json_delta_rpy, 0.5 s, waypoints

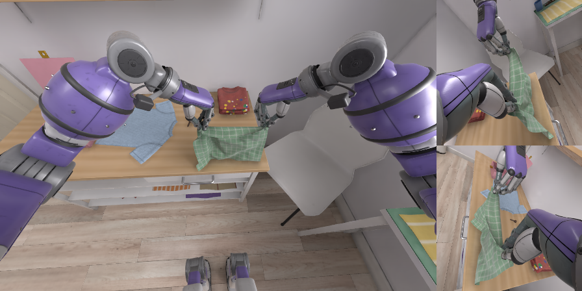R 446 -171 994, 0 0 -100, 54 84 0, 0, tips 15 37 125, 21 49 125, 6 52 126, -12 48 122. L 448 16 994, 0 0 -100, -25 97 0, 0, tips 15 -41 123, 22 -51 126, 5 -49 124, -13 -47 122. Base. Head -5 55. Camera 156 -6 1308, 57 -5 -82, -9 -100 0

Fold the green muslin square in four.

{"right": {"position": {"x": 26.0, "y": -0.9, "z": -30.0}, "rotation": {"roll": -0.1, "pitch": -1.8, "yaw": 0.0}, "thumb": {"thumb_x": 5.5, "thumb_y": 43.3, "thumb_z": -24.9}, "index": {"index_x": -3.6, "index_y": -26.4, "index_z": -14.9}, "middle": {"middle_x": -1.5, "middle_y": -14.5, "middle_z": -8.4}, "ring": {"ring_x": 0.0, "ring_y": 0.8, "ring_z": 0.0}}, "left": {"position": {"x": 26.1, "y": -0.9, "z": -29.6}, "rotation": {"roll": 0.0, "pitch": -2.2, "yaw": 0.3}, "thumb": {"thumb_x": 6.6, "thumb_y": -38.2, "thumb_z": -23.1}, "index": {"index_x": -3.5, "index_y": 26.7, "index_z": -14.4}, "middle": {"middle_x": 0.2, "middle_y": 10.3, "middle_z": -5.8}, "ring": {"ring_x": 0.0, "ring_y": -0.8, "ring_z": -0.1}}, "base": {"forward": 0.0, "left": 0.2, "turn_left": 0.0}}
